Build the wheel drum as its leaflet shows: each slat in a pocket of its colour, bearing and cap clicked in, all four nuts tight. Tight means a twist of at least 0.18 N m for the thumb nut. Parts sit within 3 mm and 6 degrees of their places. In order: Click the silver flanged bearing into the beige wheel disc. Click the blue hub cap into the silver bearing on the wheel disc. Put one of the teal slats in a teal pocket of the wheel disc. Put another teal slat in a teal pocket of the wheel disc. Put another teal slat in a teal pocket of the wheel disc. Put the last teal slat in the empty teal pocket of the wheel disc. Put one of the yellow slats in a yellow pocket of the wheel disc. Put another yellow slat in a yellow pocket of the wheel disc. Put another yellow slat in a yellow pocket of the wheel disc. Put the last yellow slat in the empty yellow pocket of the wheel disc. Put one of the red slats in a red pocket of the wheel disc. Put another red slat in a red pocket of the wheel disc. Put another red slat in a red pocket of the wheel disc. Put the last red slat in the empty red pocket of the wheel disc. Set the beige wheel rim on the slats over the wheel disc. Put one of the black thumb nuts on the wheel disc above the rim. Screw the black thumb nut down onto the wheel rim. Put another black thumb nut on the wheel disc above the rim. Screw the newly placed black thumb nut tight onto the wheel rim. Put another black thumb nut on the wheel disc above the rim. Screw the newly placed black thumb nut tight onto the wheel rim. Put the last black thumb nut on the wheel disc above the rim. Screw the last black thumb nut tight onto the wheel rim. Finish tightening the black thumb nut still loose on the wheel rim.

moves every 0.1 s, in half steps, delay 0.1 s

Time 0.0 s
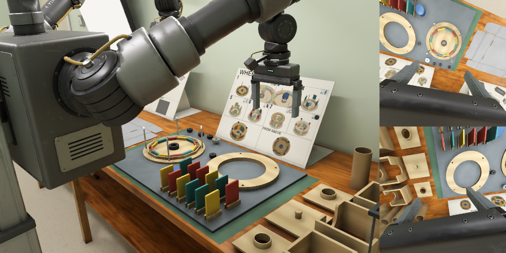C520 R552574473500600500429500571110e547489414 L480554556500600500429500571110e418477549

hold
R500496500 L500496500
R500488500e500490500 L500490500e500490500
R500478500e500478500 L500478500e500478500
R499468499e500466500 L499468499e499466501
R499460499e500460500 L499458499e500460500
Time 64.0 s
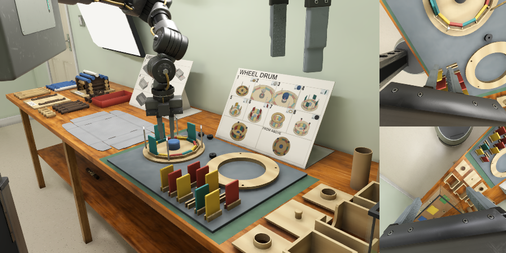C520 R535521370500600500488500599110e494435326 L476600499500600500600500501022e467503555

L553508397500552500500e570508399
L551506396500552500500
L551506396498554499500
L552506398498554499500
L552508398500552500500
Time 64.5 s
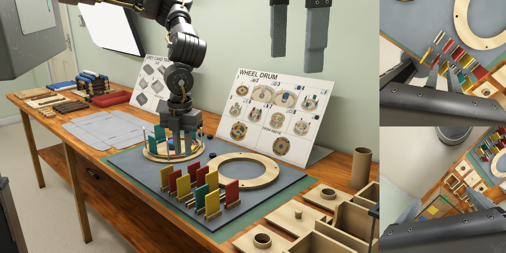C520 R535521370500600500488500599110e494435326 L490602472499600500588501453022e485505528

L550514402500550500500
L545522411498546499500e521504400
L531534440498530499500
L516538472499514497500
L503528495
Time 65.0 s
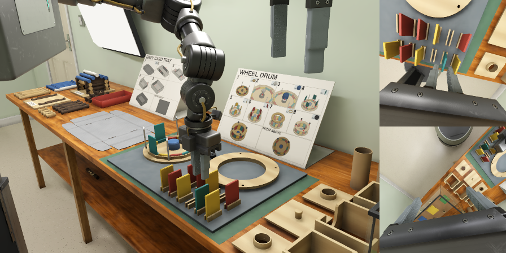C520 R535521369500600500488500599110e494435326 L501608450499600500565501424022e492506502

L499510502
L499500502500500500500
hold
hold
L499516497
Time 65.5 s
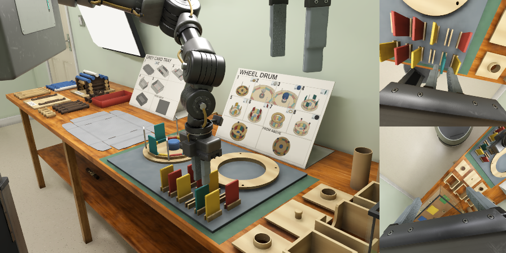C520 R535521370500600500488500599110e494435326 L501611450500600500565500424022e491509500

L498534499500502500500
L498544499
L500538500
L500526500
L500512500
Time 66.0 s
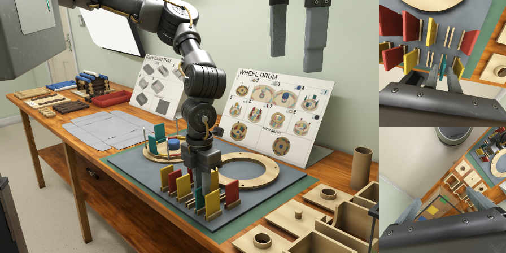C520 R535521370500600500488500599110e494435326 L501619450499600500564501423022e490514498

hold
hold
L500500500500500500478
L500500500
hold
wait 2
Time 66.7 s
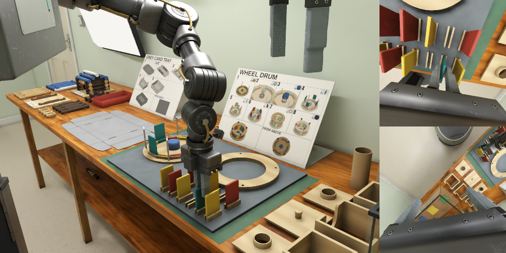C520 R535521370500600500488500599110e494435326 L501620450500600500564500423006e489515498

hold
L499496502
L500482500
L500460500
L500432500
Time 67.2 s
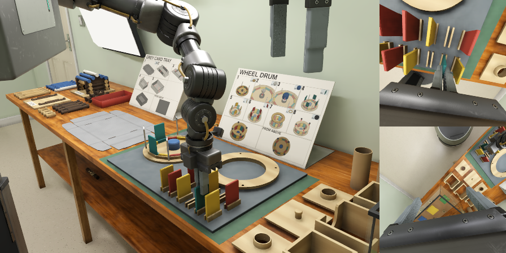C520 R535521370500600500488500599110e494435326 L501618449500600500564500423005e489514498

L499410502
L500400509e520428522
L497404521
L492432555
L487464585
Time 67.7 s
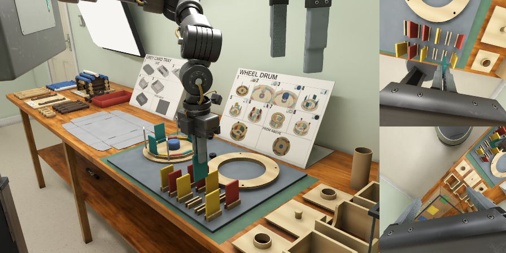C520 R535521370500600500488500599110e494435326 L501595453500600500564500423005e494499505

L484488603
L484500608
L484504608
L485502606e459486594
L486502604e455484589
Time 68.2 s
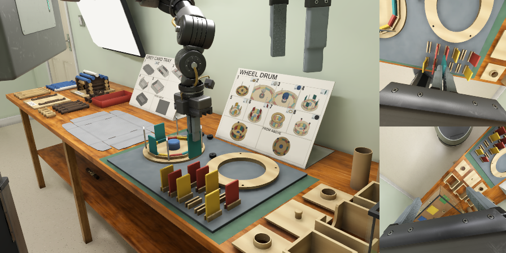C520 R535521370500600500488500599110e494435326 L497592480500600500564500423005e487495529

L486502604e449486588
L485502606500502500500e444486585
L484502608
L486502604
L486502604
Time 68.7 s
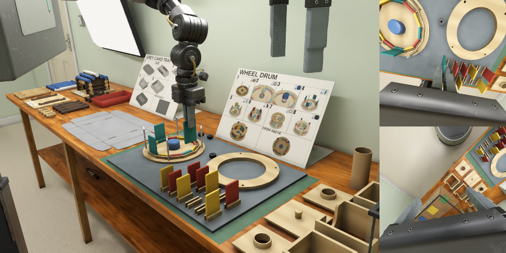C520 R535521370500600500488500599110e494435326 L493593508500600500563500422005e473491552

L485500601
L486500595
L490500577
L493500553e469490524
L497500526e488492509
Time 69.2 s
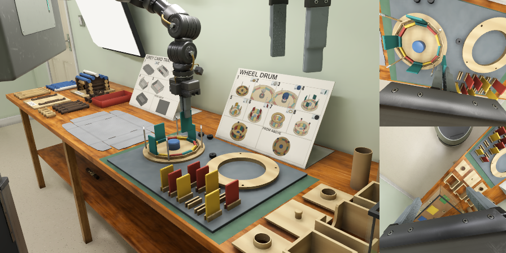C520 R535521370500600500488500599110e494435326 L490593531500600500563500422005e457489568

hold
hold
hold
hold
L499500502
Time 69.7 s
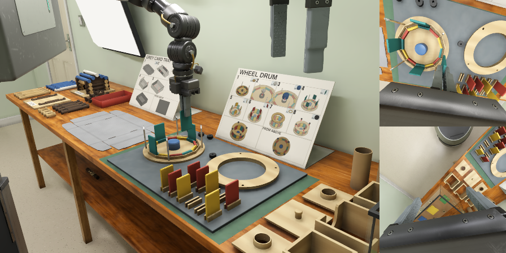C520 R535521370500600500488500599110e494435326 L490593533500600500563500422005e455488569

L499512502
L501532503
L503556502
L503576502
L499578502
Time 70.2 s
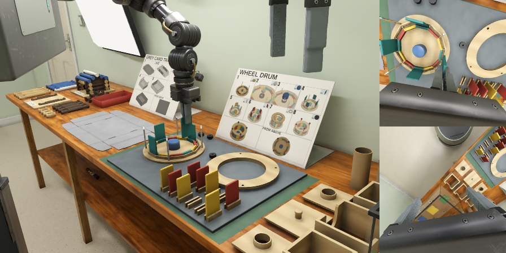C520 R535521370500600500488500599110e494435326 L490602534499600500563501423005e456492567

L497568501
L496550503
L497532501
L500522500
L500518500
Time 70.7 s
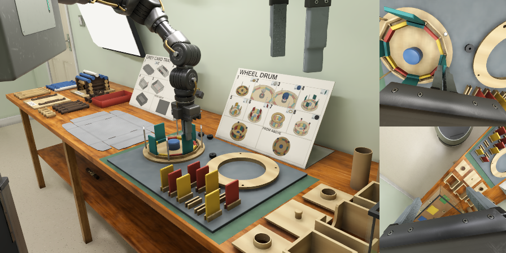C520 R535521370500600500488500599110e494435326 L489616534500600500563500422005e458502564

L500514500e506504494
hold
hold
hold
L499502502500500500517
hold
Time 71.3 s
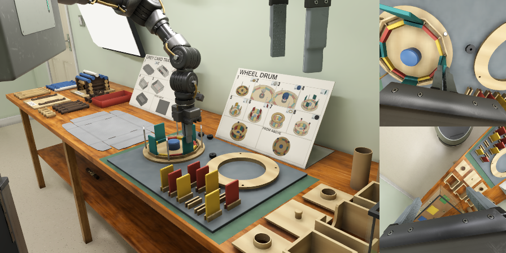C520 R535521370500600500488500599110e494435326 L489618534500600500563500423005e459503563

hold
hold
hold
hold
L499488497
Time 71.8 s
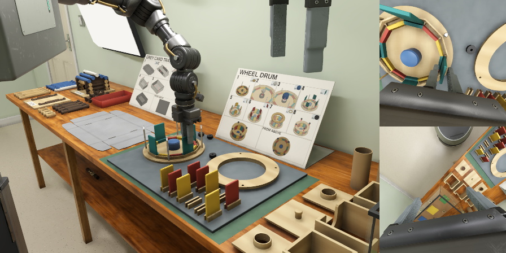C520 R535521370500600500488500599110e494435326 L489619535500600500563500423022e459503563

L501470498
L501444498
L499418497
L494416478
L485440444
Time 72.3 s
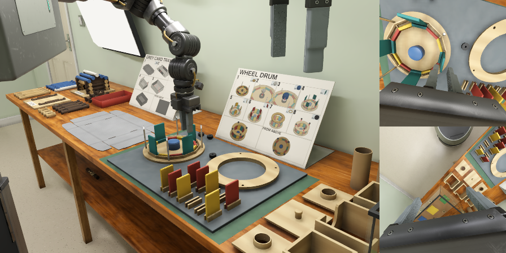C520 R535521370500600500488500599110e494435326 L489605534500600500563500423022e457497566

L477470414e534492475
L474494399e550506459
L473508396500498500500
L472512393
L471512395
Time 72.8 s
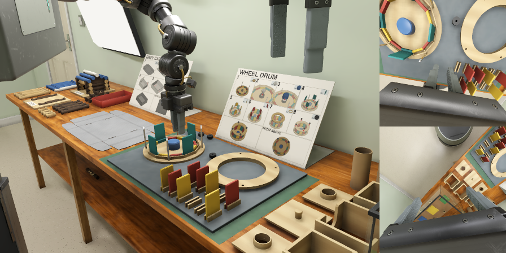C520 R535521370500600500488500599110e494435326 L483601510500600500564500423022e465495559

L470512394
L470516397
L475524401500498500500e548538413
L480534425
L489540457
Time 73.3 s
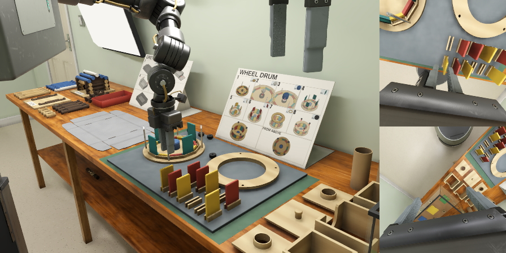C520 R535521370500600500488500599110e494435326 L476605484500600500565500424022e479505539

L496534486
L498516499
hold
hold
L500500500
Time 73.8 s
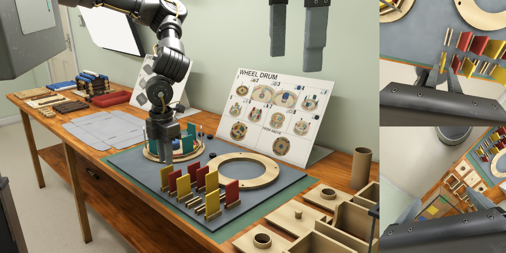C520 R535521370500600500488500599110e494435326 L475611480500600500565500424022e480511533

L500510500
L500526500
L500538500
L499540502
L498532499
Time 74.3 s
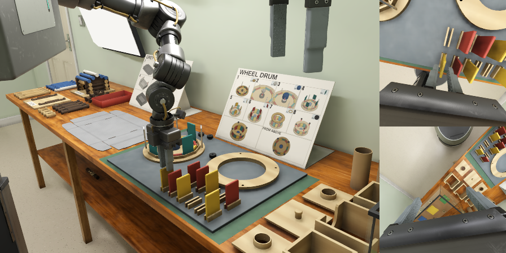C520 R535521370500600500488500599110e494435326 L475617480500600500565500424022e479514533

L500518500
L501506498
L500502500
hold
hold
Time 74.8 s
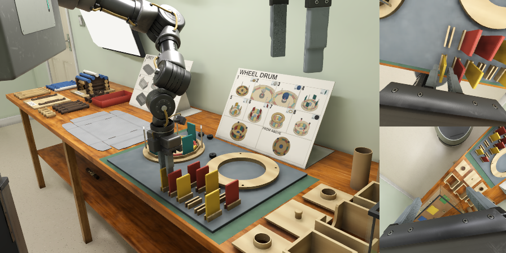C520 R535521370500600500488500599110e494435326 L475620480500600500565500424022e478517532

L500498500500500500478
hold
hold
hold
hold
hold
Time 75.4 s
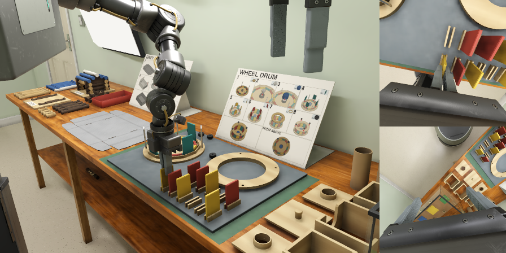C520 R535521370500600500488500599110e494435326 L475620480500600500565500424005e478517532

L500490500
L500470500
L500440500
L500412500e524438506
L497396510e523422513
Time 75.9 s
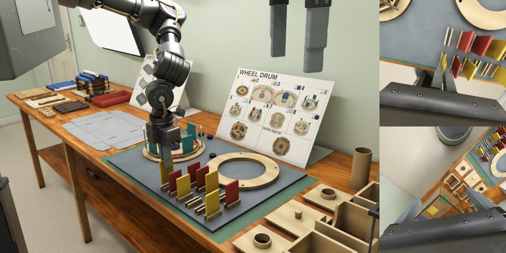C520 R535521370500600500488500599110e494435326 L475611480501600500565500424005e479513533

L493398526501496503500e511420525
L485420551501490503500
L476458585499484502500
L470488607500480500500
L468502615500480500500
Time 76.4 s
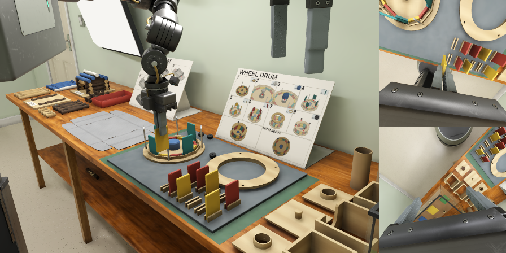C520 R535521369500600500488500599110e494435326 L471592493500600500571500429005e478496545

L469504613500480500500
L468502611500480500500e391480593
L468500611500480500500e386474581
L469502609502480501500
L471502610502480501500
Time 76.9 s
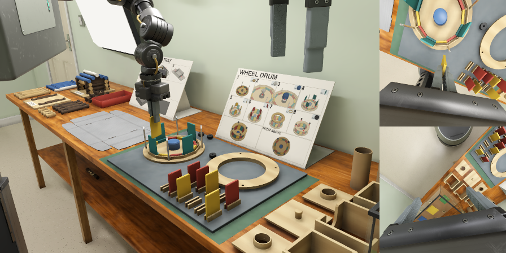C520 R535521370500600500488500599110e494435326 L463593523500600500583500444005e450492571

L469502613500478500500
L470502612501478498500
L469502609501480498500
L474500593500484500500
L482500570500488500500
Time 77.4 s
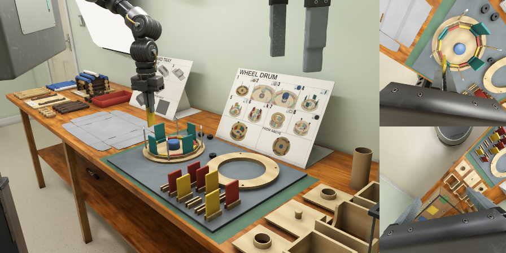C520 R535521370500600500488500599110e494435326 L456593552500600500592500460005e421487583

L490500543502492501500
L497500519
hold
hold
hold
